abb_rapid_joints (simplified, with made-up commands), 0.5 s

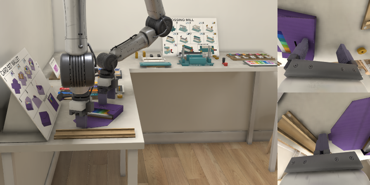R joints 15 21 -125 100 2 -75 -64, -46 -93 821, 0 -3 -100, -11 99 -3, 0. L joints 6 37 -119 105 -14 -68 -57, -83 176 837, 1 -4 -100, -9 100 -4, 85. Torso joints 688. Base. Camera 707 -1215 1384, -39 87 -31, 91 42 1
T_ROB_R: MoveAbsJ [15.3,21.0,-125.5,99.6,1.6,-75.2,-63.9], v10, fine, tool0;
T_ROB_R: g_MoveTo 0.0;
T_ROB_L: MoveAbsJ [6.0,37.4,-119.0,105.5,-13.8,-67.9,-56.8], v10, fine, tool0;
T_ROB_L: g_MoveTo 84.7;
Set_torso [687.8];
Set_base [0.0,0.0,0.0];

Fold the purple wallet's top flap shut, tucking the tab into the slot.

T_ROB_R: MoveAbsJ [15.4,19.8,-126.1,97.2,2.1,-73.6,-63.2], v30, fine, tool0;
T_ROB_L: MoveAbsJ [5.9,37.1,-118.8,104.8,-13.2,-68.6,-56.9], v10, fine, tool0;
